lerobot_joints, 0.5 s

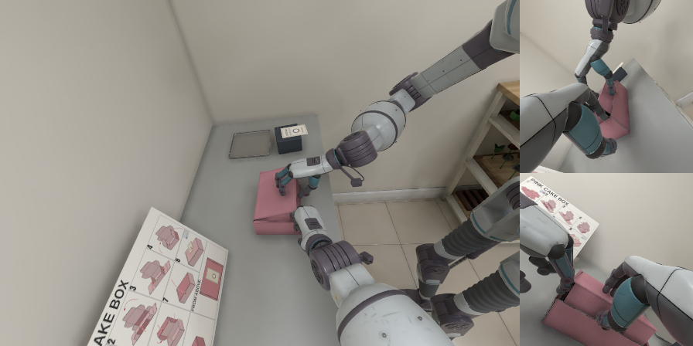R joints 27 41 -51 124 -14 -67 65, 587 -105 912, 42 2 -91, 91 3 42, 42, tips 21 27 153, 30 87 155, 6 90 154. L joints 56 51 -81 112 52 -16 -12, 563 23 882, 35 -29 -89, -24 89 -39, 26, tips 22 -26 154, 22 -91 154, 8 -54 93. Torso joints 561. Base. Camera 515 432 1549, 21 -69 -69, -98 -13 -17
{"right_j1.pos": 26.7, "right_j2.pos": 40.8, "right_j3.pos": -51.0, "right_j4.pos": 123.9, "right_j5.pos": -13.9, "right_j6.pos": -67.2, "right_j7.pos": 64.8, "right_grip.pos": 35, "right_thumb_x.pos": 21.1, "right_thumb_y.pos": 26.9, "right_thumb_z.pos": 153.2, "right_index_x.pos": 29.9, "right_index_y.pos": 87.3, "right_index_z.pos": 154.5, "right_middle_x.pos": 6.1, "right_middle_y.pos": 90.4, "right_middle_z.pos": 154.3, "left_j1.pos": 55.8, "left_j2.pos": 51.3, "left_j3.pos": -81.0, "left_j4.pos": 111.9, "left_j5.pos": 51.7, "left_j6.pos": -15.7, "left_j7.pos": -11.6, "left_grip.pos": 22, "left_thumb_x.pos": 21.5, "left_thumb_y.pos": -25.6, "left_thumb_z.pos": 153.6, "left_index_x.pos": 21.8, "left_index_y.pos": -90.9, "left_index_z.pos": 154.4, "left_middle_x.pos": 8.5, "left_middle_y.pos": -53.9, "left_middle_z.pos": 93.2, "t1.pos": 561.2, "forward.pos": 0.0, "left.pos": 0.0, "turn_left.pos": 0.0}

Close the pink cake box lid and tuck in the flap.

{"right_j1.pos": 30.1, "right_j2.pos": 40.8, "right_j3.pos": -51.3, "right_j4.pos": 124.9, "right_j5.pos": 1.1, "right_j6.pos": -75.7, "right_j7.pos": 60.1, "right_grip.pos": 37, "right_thumb_x.pos": 21.1, "right_thumb_y.pos": 24.6, "right_thumb_z.pos": 152.9, "right_index_x.pos": 29.9, "right_index_y.pos": 89.9, "right_index_z.pos": 154.6, "right_middle_x.pos": 6.0, "right_middle_y.pos": 91.4, "right_middle_z.pos": 153.8, "left_j1.pos": 56.3, "left_j2.pos": 53.2, "left_j3.pos": -80.5, "left_j4.pos": 114.6, "left_j5.pos": 51.9, "left_j6.pos": -17.6, "left_j7.pos": -10.8, "left_grip.pos": 20, "left_thumb_x.pos": 21.7, "left_thumb_y.pos": -25.6, "left_thumb_z.pos": 153.6, "left_index_x.pos": 22.8, "left_index_y.pos": -84.9, "left_index_z.pos": 154.4, "left_middle_x.pos": 8.4, "left_middle_y.pos": -53.9, "left_middle_z.pos": 93.3, "t1.pos": 561.6, "forward.pos": 0.0, "left.pos": 0.0, "turn_left.pos": 0.0}
